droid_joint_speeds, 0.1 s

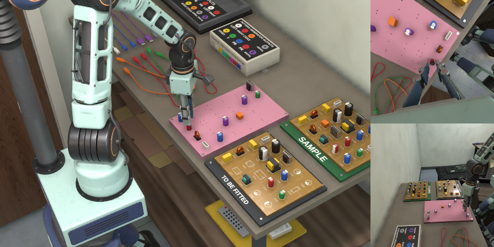R joints -54 20 -28 127 16 36 55, 357 180 56, 0 0 -100, -65 -76 0, 23. Torso joints 363. Camera -176 -1094 1312, 28 68 -68, 89 -44 -7

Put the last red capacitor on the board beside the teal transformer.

[0.02, 0.01, 0.01, 0.00, 0.01, -0.01, -0.02, 0.83, 0.000]
